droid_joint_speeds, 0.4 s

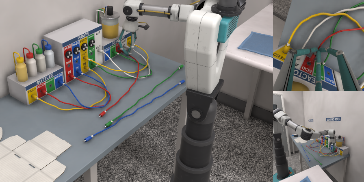R joints 35 54 -37 79 58 -82 -70, 582 -536 815, 11 -2 -99, 15 99 0, 0, tips 0 -10 199, 3 4 201, -3 2 197. Torso joints 427. Base. Camera -275 1092 1795, 37 -75 -55, -89 -46 3

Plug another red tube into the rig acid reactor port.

[0.08, -0.06, -0.03, -0.12, -0.01, 0.00, -0.08, 0.94, 0.000, -0.006, 0.003, 0.010, 0.003, 0.006, -0.010, 0.004, 0.005, 0.000, 0.000, 0.000, 0.000]
